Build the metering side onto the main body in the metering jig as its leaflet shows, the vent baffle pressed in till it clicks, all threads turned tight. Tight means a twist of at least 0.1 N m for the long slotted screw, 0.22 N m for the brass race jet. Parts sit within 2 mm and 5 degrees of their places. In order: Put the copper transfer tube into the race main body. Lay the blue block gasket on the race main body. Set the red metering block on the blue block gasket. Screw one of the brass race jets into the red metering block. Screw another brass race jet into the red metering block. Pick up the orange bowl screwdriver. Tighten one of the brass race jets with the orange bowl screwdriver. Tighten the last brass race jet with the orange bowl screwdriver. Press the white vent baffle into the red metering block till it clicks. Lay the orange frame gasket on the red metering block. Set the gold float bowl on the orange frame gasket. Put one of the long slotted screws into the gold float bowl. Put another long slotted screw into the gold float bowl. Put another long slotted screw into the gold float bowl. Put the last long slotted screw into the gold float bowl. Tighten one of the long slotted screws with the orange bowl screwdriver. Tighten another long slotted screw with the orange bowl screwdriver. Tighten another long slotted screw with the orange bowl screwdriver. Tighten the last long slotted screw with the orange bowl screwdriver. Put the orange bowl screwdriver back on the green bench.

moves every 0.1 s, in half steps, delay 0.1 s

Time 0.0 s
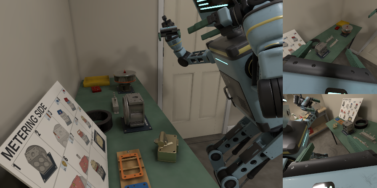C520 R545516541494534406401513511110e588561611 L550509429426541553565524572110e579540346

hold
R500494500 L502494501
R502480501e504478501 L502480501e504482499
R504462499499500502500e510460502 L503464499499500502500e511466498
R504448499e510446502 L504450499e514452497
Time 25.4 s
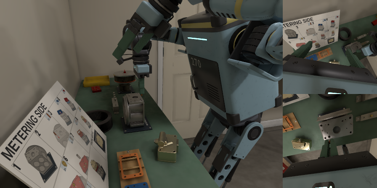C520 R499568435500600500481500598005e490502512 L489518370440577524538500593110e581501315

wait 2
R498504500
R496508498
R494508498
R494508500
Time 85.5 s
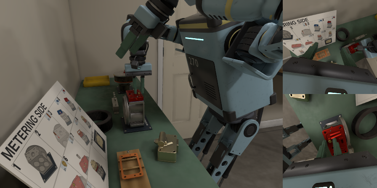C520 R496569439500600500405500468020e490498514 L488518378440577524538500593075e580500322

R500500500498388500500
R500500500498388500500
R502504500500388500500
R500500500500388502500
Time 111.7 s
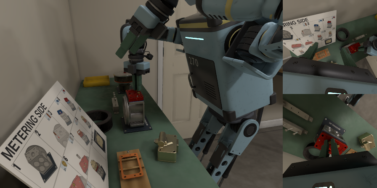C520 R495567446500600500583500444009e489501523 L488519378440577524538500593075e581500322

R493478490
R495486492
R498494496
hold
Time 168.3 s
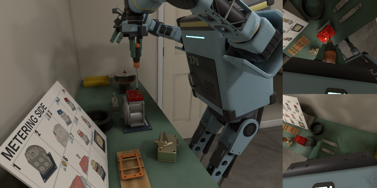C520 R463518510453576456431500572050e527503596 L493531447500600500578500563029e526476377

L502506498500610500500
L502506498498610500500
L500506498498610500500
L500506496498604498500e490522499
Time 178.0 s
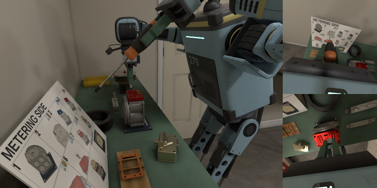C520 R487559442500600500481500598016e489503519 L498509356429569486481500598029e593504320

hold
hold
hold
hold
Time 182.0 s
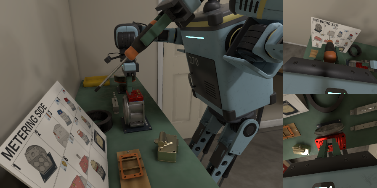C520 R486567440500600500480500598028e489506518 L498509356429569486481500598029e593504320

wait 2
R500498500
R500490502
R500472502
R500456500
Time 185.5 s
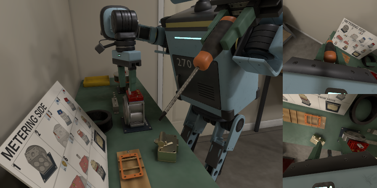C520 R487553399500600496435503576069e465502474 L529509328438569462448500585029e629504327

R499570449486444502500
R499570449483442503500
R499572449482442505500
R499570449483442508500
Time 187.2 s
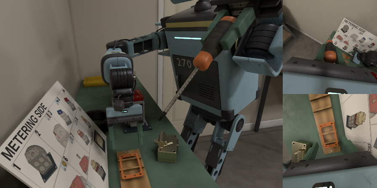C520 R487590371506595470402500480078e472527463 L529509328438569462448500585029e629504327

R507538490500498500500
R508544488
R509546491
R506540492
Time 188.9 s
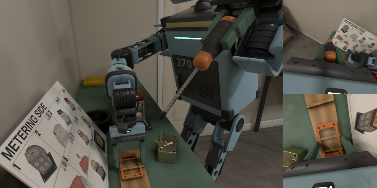C520 R489605368506595470402500480069e477536459 L529509328438569462448500585029e629504327

R500500500500500500497
hold
R500500500500500500497
hold
hold
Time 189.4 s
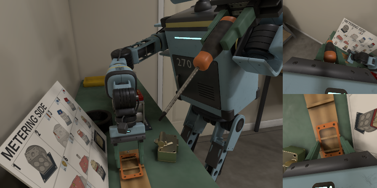C520 R489605368506595470402500480065e477536459 L529509328438569462448500585029e629504327

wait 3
R500494500
R500482500
R500470500
R500464500
R500446509
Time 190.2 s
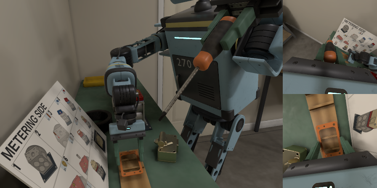C520 R489601368507595470402500480065e476533460 L529509328438569462448500585029e629504327

R501420522
R500406535
R500404544
R501406551e464440546
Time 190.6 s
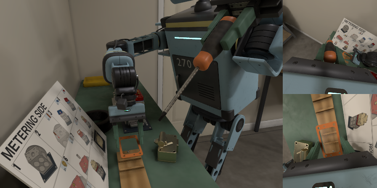C520 R489584373506595470402500480065e468522467 L529509328438569462448500585029e629504327

R501412557e467442551
R501420566
R501428577501500498500
R499436585
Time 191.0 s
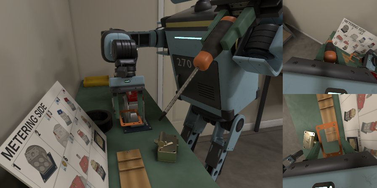C520 R489565387506595469402499480065e461511480 L529509328438569462448500585029e629504327

R501446590
R501458597
R501468601
R500478603
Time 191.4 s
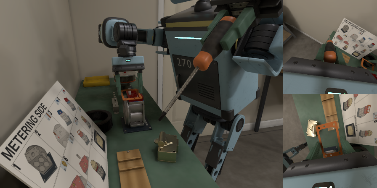C520 R489554407506595469402499480065e456506498 L529509328438569462448500585029e629504327

R501488606
R500500607e493498604
R501512606e499506607
R501524597501500498500e506514599
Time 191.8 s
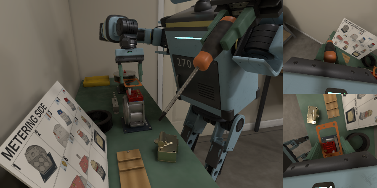C520 R489553430506595469402499480065e455506520 L529510328438569462448500585029e629504327

R500532579
R500534559
R501526538
R500514520
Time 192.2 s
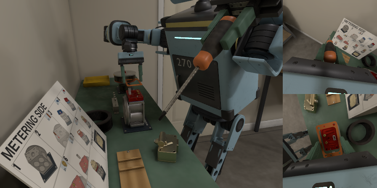C520 R490559445506595469402500480065e457510535 L529509328438569462448500585029e629504327

hold
R501502503
hold
hold
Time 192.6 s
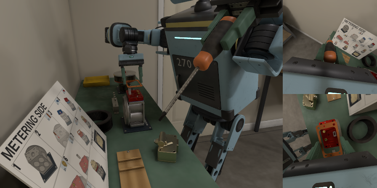C520 R490560447506595469402500480065e457510536 L529509328438569462448500585029e629504327

hold
R500504485502502501500
R501510472504502502500
R502520475504502500500
R500528485504502500500
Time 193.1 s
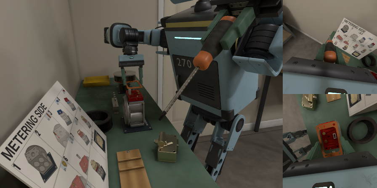C520 R490562443506596471402500481065e456511530 L529509328438569462448500585029e629504327

R500528496
R502524501
R504516502
R504510500
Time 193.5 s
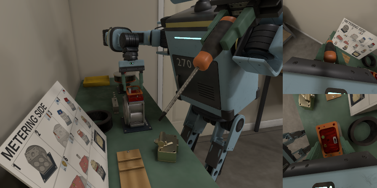C520 R490567442506596473402500481065e455514528 L529509328438569462448500585029e629504327

hold
hold
hold
R500502500
R500506500
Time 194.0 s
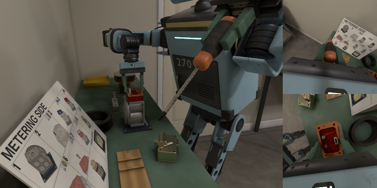C520 R491568442506596472402500481065e455514528 L529509328438569462448500585029e629504327

R502510501
R501510503
R499508502
R500500500
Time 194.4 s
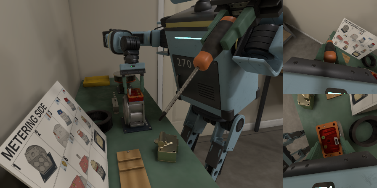C520 R491569442505596472402500481065e455515528 L529509328438569462448500585029e629504327

hold
hold
hold
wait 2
R500500500500500500510
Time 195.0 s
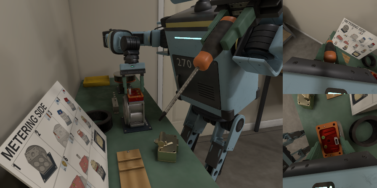C520 R491569442506596472402500481065e455515528 L529509328438569462448500585029e629504327

R499500502
hold
hold
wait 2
R500484500
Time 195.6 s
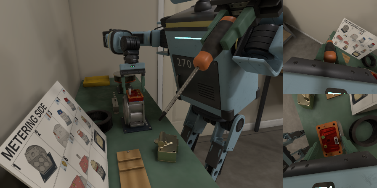C520 R491569442506596472402500481075e455515528 L529509328438569462448500585029e629504327

R501466503
R500450504
R499440506498500499500
R500438504
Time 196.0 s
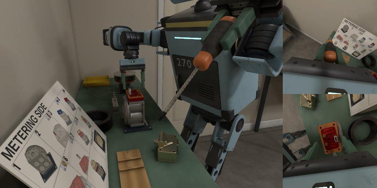C520 R491561443505596472402500481075e456510529 L529509328438569462448500585029e629504327

R501442503
R500444500
R499446497e503466497
R500466500
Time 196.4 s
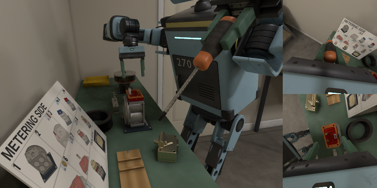C520 R491549444505596472402500482075e456504530 L529509328438569462448500585029e629504327

hold
R500500500
hold
B500500499
B497503491
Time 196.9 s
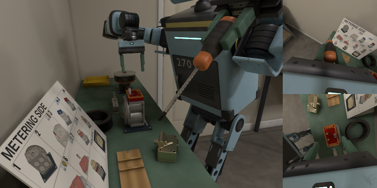C520 R491546444505596472402500482075e456503530 L528509328438569462448500585029e629504327

B492507475
B487512458
B483516445
B480518437
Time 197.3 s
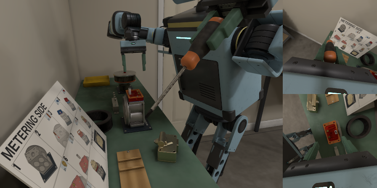C520 R494546451503596472400500490075e471503541 L521509332435569468456500590029e620504321

B479519434
B480518437
B483516446
B487512458
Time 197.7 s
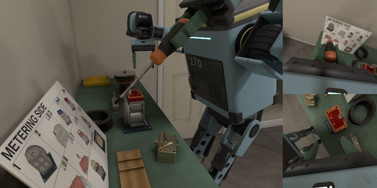C520 R505546464497596472400500510075e499503557 L509509342430569481474500597029e604504313

B493507474
hold
hold
hold
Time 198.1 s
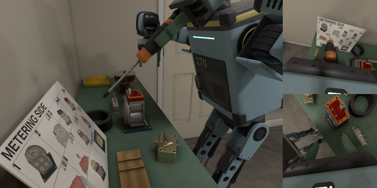C520 R509546468495596472401500516075e506503560 L505509346429569486480500598029e599504311

hold
hold
R508494470492502501524
R512488441486502503500
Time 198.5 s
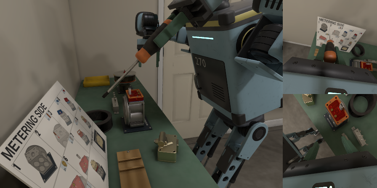C520 R509546467495596471401500516076e505503559 L505509346429569485480500598029e599504311

R518490415482502505500
R523496397480502505500
R526506390482502505500e466498411
R524516389482502505500e471502406
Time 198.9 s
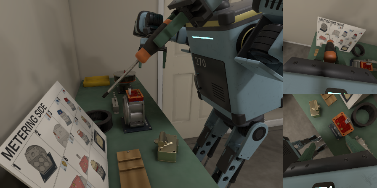C520 R513544448492591459402500518099e498502543 L505509346429569485480500598029e599504311

R524528393484502503500e477514406
R523538399484502503500
R523546403484502505500
R522560409486502503500
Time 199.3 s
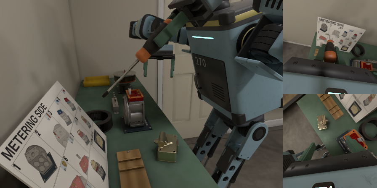C520 R518551425489585448402499519099e493508523 L505509346429569485480500598029e599504311

R520570417486502503500
R517578425486502503500e502564436
R514588437486502503500e506570448
R512592449488502503500
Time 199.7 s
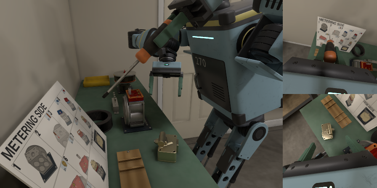C520 R523566407488579440402500520099e494521508 L505509346429569485480500598029e599504311

R509588461490502503500
R506574470490502503500
R503556482
R501536492496500502500
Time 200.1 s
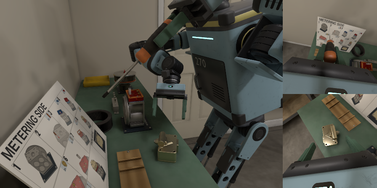C520 R525583399486574434402500522099e496536503 L505509346429569485480500598029e599504311

R500516496
hold
hold
hold
hold
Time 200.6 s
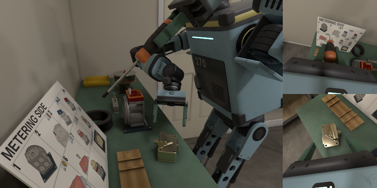C520 R525586398485573433402500521099e497538503 L505509346429569485480500598029e599504311

hold
R499514490e503500490
R497528480
R496540472500498500500
R496546468
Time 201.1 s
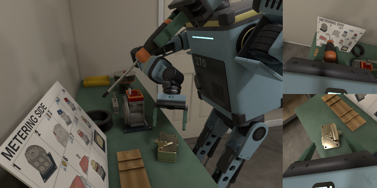C520 R524591394486573433402500521099e498540500 L505509346429569485480500598029e599504311

R496544474500498500500
R499540486
R500534494
R502530498e506512496
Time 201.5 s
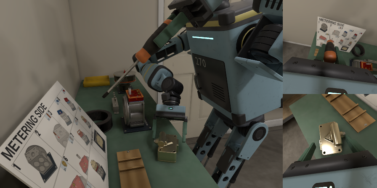C520 R524600390486573433402500520099e501546497 L505509346429569485480500598029e599504311

R500526500
R500522500
R500516502
R500508502
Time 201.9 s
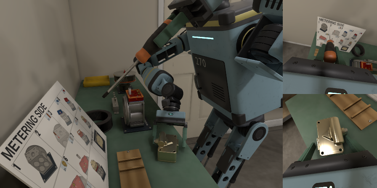C520 R524605390486573433402500520099e502548497 L505509346429569485480500598029e599504311

hold
R500502500
hold
hold
R500500500500500500460
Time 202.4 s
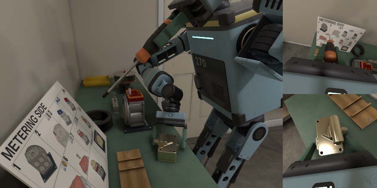C520 R524605390486573433402500520099e502548497 L505509346429569485480500598029e599504311

R500500500500500500460
R500500500500500500460
R500500500500500500464
R500500500
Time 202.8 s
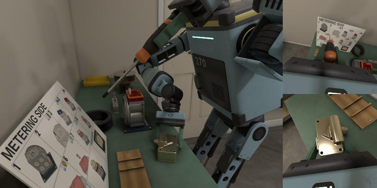C520 R524605390486573433402500520069e502548497 L505509346429569485480500598029e599504311

hold
R500498500
R500488500
R500476500
R500462498
